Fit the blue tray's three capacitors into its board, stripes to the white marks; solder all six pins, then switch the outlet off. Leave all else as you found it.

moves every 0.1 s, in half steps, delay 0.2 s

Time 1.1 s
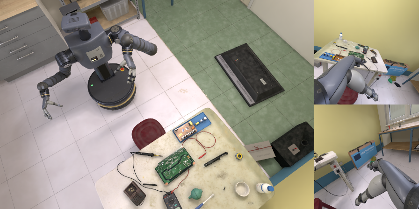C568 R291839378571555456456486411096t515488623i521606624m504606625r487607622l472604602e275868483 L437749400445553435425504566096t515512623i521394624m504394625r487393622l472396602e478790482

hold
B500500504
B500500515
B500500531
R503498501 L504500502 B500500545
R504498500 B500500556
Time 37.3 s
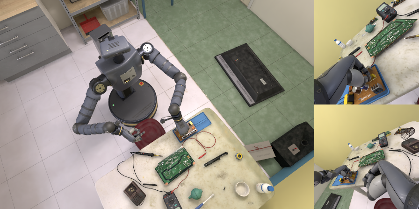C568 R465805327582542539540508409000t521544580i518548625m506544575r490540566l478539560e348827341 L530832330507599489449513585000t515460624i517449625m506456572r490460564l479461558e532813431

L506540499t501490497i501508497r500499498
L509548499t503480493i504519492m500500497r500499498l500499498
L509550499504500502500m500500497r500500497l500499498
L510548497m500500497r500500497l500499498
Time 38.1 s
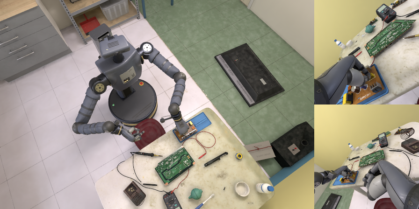C568 R465805327582542539540508409000t521544580i518548625m506544575r490540566l478539560e348827341 L529833330506599489450513585000t514458624i517449625m506456565r490459558l478459553e532814431

L513458499503500501500t502490496i502510496m500500501r500500501l501501501
L529450497506500503500t502504499i500494500m500500506r500500504l501503503
L564472495511500507500t501515500i498481501r500503506l501502507
L587496494515500510500t501515501i498483500m500501508r500501507l500501506
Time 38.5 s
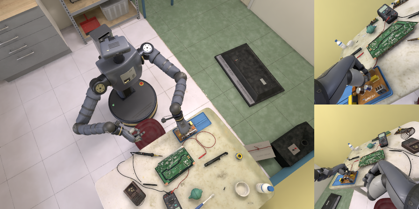C568 R465805327582542539540508409000t521544580i518548625m506544575r490540566l478539560e348827341 L533826330505600492449509586000t514459624i517449625m506456566r490458559l479459553e532808430

L561504497511500507500t500512501m500500502
L521500500m500500502r500500502l500500502
Lm500500502r500500501
hold
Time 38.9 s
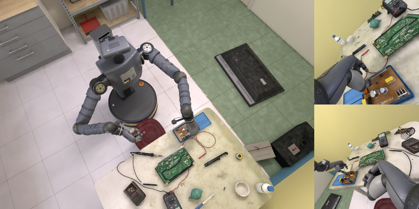C568 R466805326582542539540508409000t521544580i518548625m506544575r490540566l478539560e348827341 L545825330499600500449500586015t515474625i515432625m507456572r490460565l479460559e531803427

L500502500
Lt500504500i500494501m499500504
Lt500515502i500482502m499497520
Lt500528501i503473501m498477542
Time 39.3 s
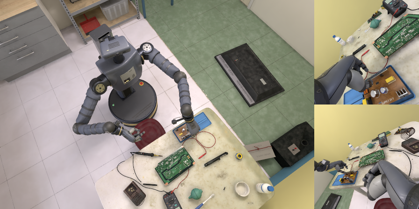C568 R466805326582542539540508409000t521544580i518548625m506544575r490540566l478539560e348827341 L545825330500600500449500586017t515476625i515430626m506457575r490460566l479461560e531803427

Lt500531498i506472498m500445545
Lt500522496i506481496m501447528
Li506490497m502460508
Lm501483500
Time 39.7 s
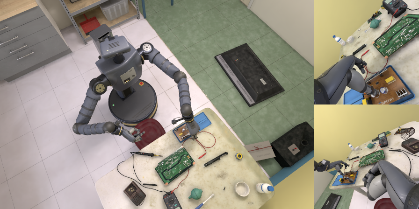C568 R465805326582542539540508409000t521544580i518548625m506544575r490540566l478539560e348827341 L544825330500600500449500586088t515508624i520398625m505411625r490460566l479461560e531803427

hold
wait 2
Li500496499
Lt500487502i500505500m500507500
Lt500482502i500511500m500512500
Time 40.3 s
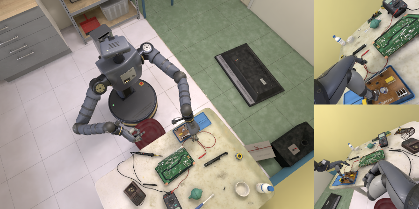C568 R465805326582542539540508409000t521544580i518548625m506544575r490540566l478539560e348827341 L544825330500600500449500586096t515512623i523398625m506394625r490460566l479461560e531803427

Lt500484501i500512500m500512500
Lt500488500i500511500m500512500
Lt500487500i500512500m500512500
Lt500485500i500512500m500512500
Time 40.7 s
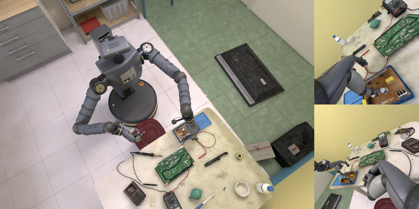C568 R465805326582542539540508409000t521544580i518548625m506544575r490540566l478539560e348827341 L544825330500600500449500586072t515494625i523409625m506406625r490460566l479461560e531803427

Lt500487500i500511500m500512500
Lt500490500i500512500m500512500
Lt500498500i500507500m500512500
Lt500498500i500506500m500505500
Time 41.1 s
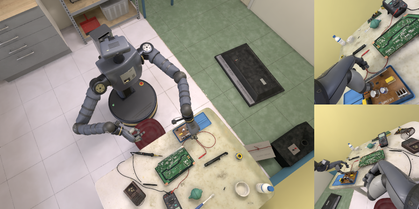C568 R465805326582542539540508409000t521544580i518548625m506544575r490540566l478539560e348827341 L544825330500600500449500586041t515479625i523423626m506421625r490460566l479461560e531803427

Rt500501504i499505501m500500501 Lt500501500i500501500m500501500
Rt499496522i499518504m499502515r500499507l500499502 Lt500496499i500503499m500501499r500500499l500500499
Rt496476540i499538504m498514536r499502528l501497518 Lt500495499i500503499m500502499r500500497l500500497
Rt494452537i502547500m498545546r498531551l498516542
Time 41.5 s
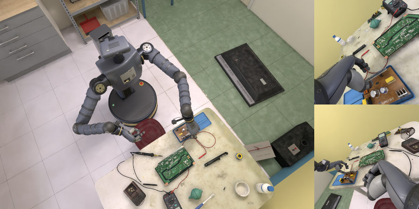C568 R465805326582542539540508409000t521544583i517549625m506544576r490540567l478539560e348827341 L544825330500600500449500586032t515476625i523430626m506429625r490460566l479461560e531803427

Rt496450520i504540496m499558533r498558546l493550544 Li500501500r500500497l500500497
Rt498470504m500547513r499558524l492563523 Li500501500m500501500r499499498
Rt500486499m500521502r499536504l497545502 Lt500499500
Ri501503499m500507499r500516498l500522493 Lr500499499l501499499
